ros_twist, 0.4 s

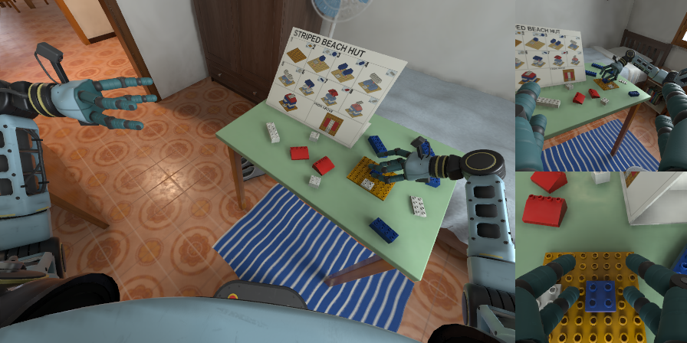R 548 -339 764, 46 61 -64, 80 -60 -1, 47, tips 19 -32 131, 19 31 131, -19 31 131, -19 -31 131. L 431 280 1030, 29 -95 -13, -93 -31 21, 112, tips 19 66 131, 19 -66 131, -19 -66 131, -19 66 131. Base. Camera 125 9 1260, 58 7 -81, 12 -99 0

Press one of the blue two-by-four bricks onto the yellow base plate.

right_twist: {linear: {x: -0.002, y: -0.066, z: 0.146}, angular: {x: 0.00, y: 0.00, z: -0.45}}
right_gripper: {position: 0.051}
right_thumb: {thumb_x: 0.000, thumb_y: 0.000, thumb_z: 0.000}
right_index: {index_x: 0.000, index_y: 0.000, index_z: 0.000}
right_middle: {middle_x: 0.000, middle_y: 0.000, middle_z: 0.000}
right_ring: {ring_x: 0.000, ring_y: 0.000, ring_z: 0.000}
left_twist: {linear: {x: 0.000, y: 0.000, z: 0.000}, angular: {x: 0.00, y: 0.00, z: 0.00}}
left_gripper: {position: 0.112}
left_thumb: {thumb_x: 0.000, thumb_y: 0.000, thumb_z: 0.000}
left_index: {index_x: 0.000, index_y: 0.000, index_z: 0.000}
left_middle: {middle_x: 0.000, middle_y: 0.000, middle_z: 0.000}
left_ring: {ring_x: 0.000, ring_y: 0.000, ring_z: 0.000}
cmd_vel: {linear: {x: 0.000, y: 0.000}, angular: {z: 0.000}}
